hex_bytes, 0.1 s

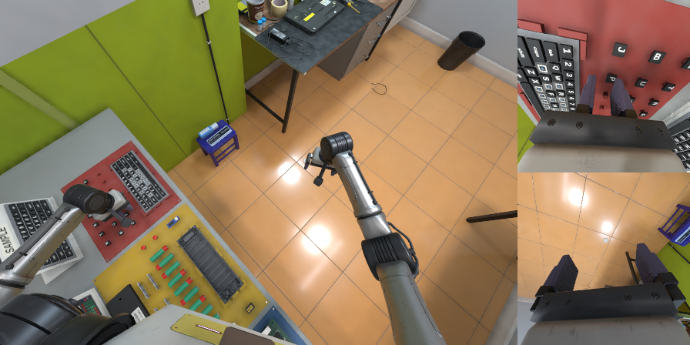R 239 715 299, 0 100 0, -97 0 26, 94. L -499 736 138, 0 100 1, -72 1 -69, 26. Camera 773, 0 93 36, 100 0 0

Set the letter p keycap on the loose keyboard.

80080180080080080000080780E813800800800B92
